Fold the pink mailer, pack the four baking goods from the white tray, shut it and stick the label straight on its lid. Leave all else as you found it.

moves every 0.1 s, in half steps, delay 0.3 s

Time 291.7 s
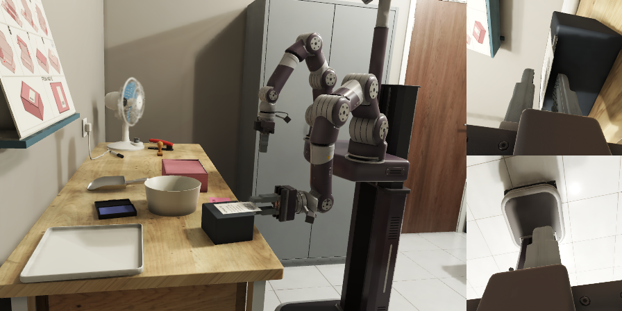C511 R537567624497600500479500598000e579456644 L520583499407499462500600500024e576514522

L504494501
L509486504
L516476508
L524462511
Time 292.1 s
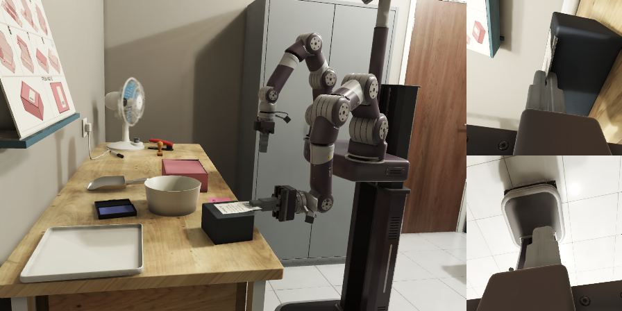C511 R537567624497600500479500598000e579456644 L520583499407500462499600500000e576514522

L527452513
L531446514
L533442515
L534438517
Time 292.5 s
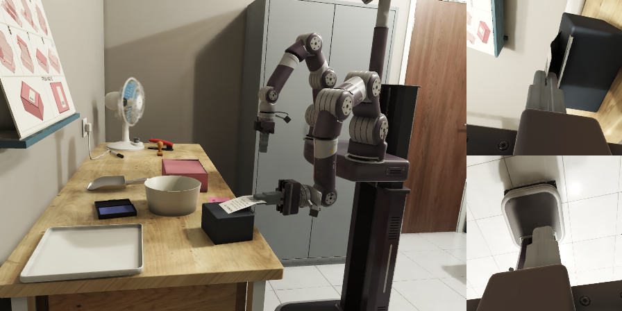C511 R537567624497600500479500598000e579456644 L524577500407500462500600500000e578510522

L530442516
L520464510
hold
hold
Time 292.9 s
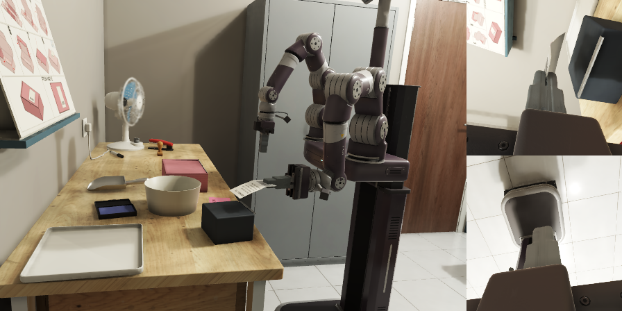C511 R537567624497600500479500598000e579456644 L530566503407500462500600500000e584498525

hold
hold
B501499500
B506490500
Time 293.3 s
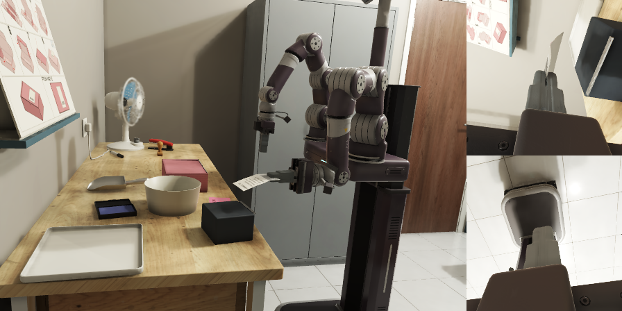C511 R537567624497600500479500598000e579456644 L532563504407500462500600500000e586494526

B513477499
B519467499
L491496512 B520465499
B516473499
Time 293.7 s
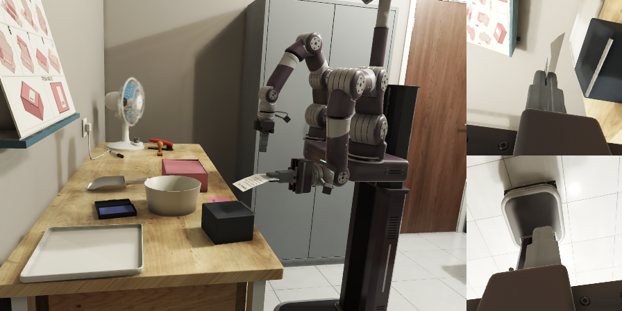C511 R535566627496600500479499598000e575456648 L530563506407499462499600500000e583494529

B508487500
hold
hold
hold
